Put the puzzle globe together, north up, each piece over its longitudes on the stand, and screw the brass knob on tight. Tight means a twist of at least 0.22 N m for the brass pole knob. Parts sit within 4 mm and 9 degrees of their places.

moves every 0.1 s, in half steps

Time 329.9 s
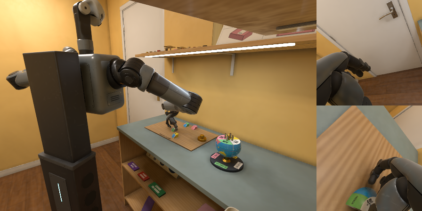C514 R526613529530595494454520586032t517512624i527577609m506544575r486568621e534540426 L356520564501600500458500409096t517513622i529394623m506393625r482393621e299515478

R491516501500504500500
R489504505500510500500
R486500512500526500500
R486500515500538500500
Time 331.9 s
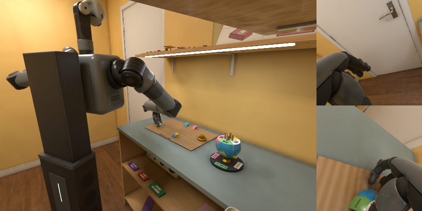C514 R495614553527595484486521597032t517512624i527577609m506544575r486568621e514552452 L356520564501600500458500409096t517513622i529394623m506393625r482393621e299515478

R467500525
R470500523
R475498520
R479498515
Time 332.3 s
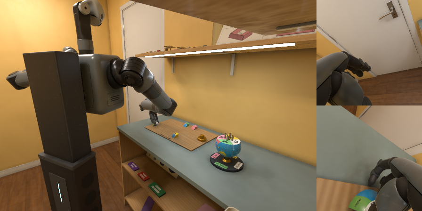C514 R488614558527595484486521597032t517512624i527577609m506544575r486568621e509552458 L356520564501600500458500409096t517513622i529394623m506393625r482393621e299515478

R485500510
R490500507
hold
hold
hold
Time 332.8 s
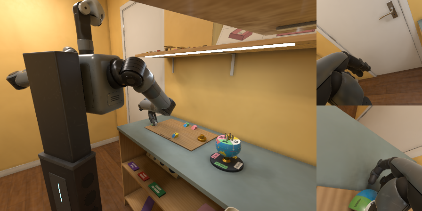C514 R487614560527595484486520597032t517512624i527577609m506544575r486568621e507552460 L356520564501600500458500409096t517513622i529394623m506393625r482393621e299515478

R500502500498498494500
R500504500493496483500
R500504500490496475500
R500504500489496474500
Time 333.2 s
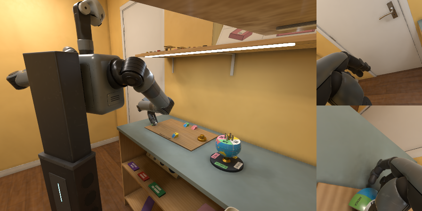C514 R487615559538591481487526596032t517512624i527577609m506544575r486568621e505551463 L356520564501600500458500409096t517513622i529394623m506393625r482393621e299515478

R500502500492496478500
R500504500496498488500
hold
R500504500
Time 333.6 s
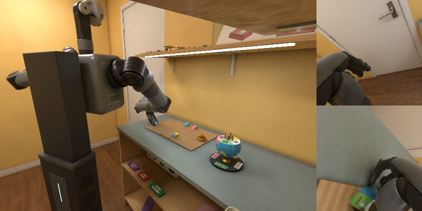C514 R488615559547585478488531594032t517512624i527577609m506544575r486568621e502550466 L356520564501600500458500409096t517513622i529394623m506393625r482393621e299515478

R499504498
R499506498
R500506500
R500500500
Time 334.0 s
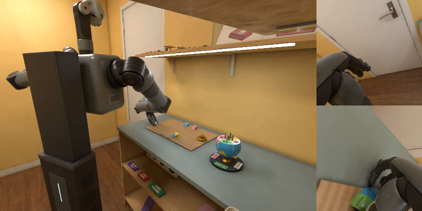C514 R487616559547585478488531594031t517512624i527576608m506544575r486568621e501550466 L356520564501600500458500409096t517513622i529394623m506393625r482393621e299515478

hold
hold
hold
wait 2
R501500497498500501500
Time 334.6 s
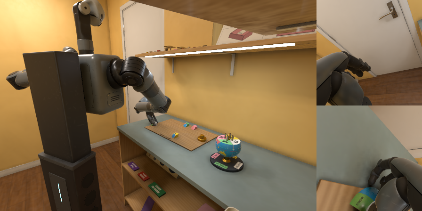C514 R487616559547585478488531594032t517512624i527577609m506544575r486568621e502550466 L356520564501600500458500409096t517513622i529394623m506393625r482393621e299515478

R501498494
R502498492
R500498493
R501496494
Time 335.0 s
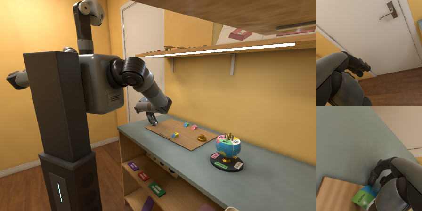C514 R488616558547585477488532594032t517512624i527577609m506544575r486568621e503550465 L356520564501600500458500409096t517513622i529394623m506393625r482393621e299515478

hold
R500498500
hold
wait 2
Rt497505500
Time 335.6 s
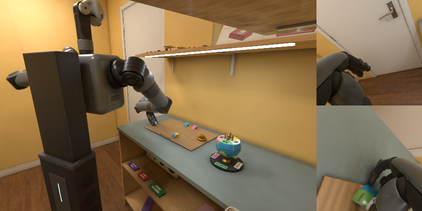C514 R488615558547585477488532594032t517512624i527577609m506544575r486568621e503550464 L356520564501600500458500409096t517513622i529394623m506393625r482393621e299515478

Rt497504500
Rt497504500
Rt499504500
hold
Rt500503500
Rt500503500
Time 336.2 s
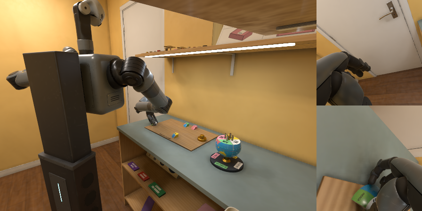C514 R488615558547585477488532594025t514519624i527577609m506544575r486568621e503550464 L356520564501600500458500409096t517513622i529394623m506393625r482393621e299515478

Rt500503501
Rt501503501
Rt501504500
Rt501505500
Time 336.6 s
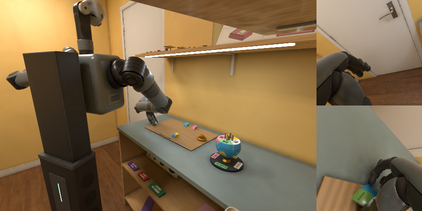C514 R488615558547585477488532594021t514523624i527577609m506544575r486568621e503550464 L356520564501600500458500409096t517513622i529394623m506393625r482393621e299515478

Rt501506500
Rt502506500
Rt501507499
Rt501507499
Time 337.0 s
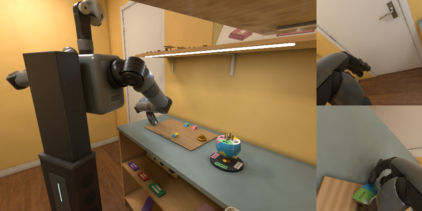C514 R488615558547585477488532594018t515527625i527579609m506544575r486568621e503550464 L356520564501600500458500409096t517513622i529394623m506393625r482393621e299515478

hold
hold
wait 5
R500498500
R500494500
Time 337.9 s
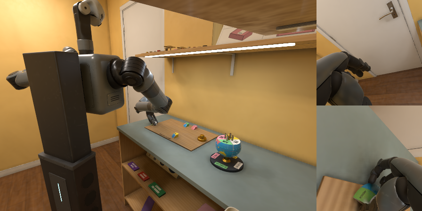C514 R488615558547585477488532594017t515528624i527579609m506544575r486568621e503550464 L356520564501600500458500409096t517513622i529394623m506393625r482393621e299515478

R502488499
R503482498
R505476494
R509472489
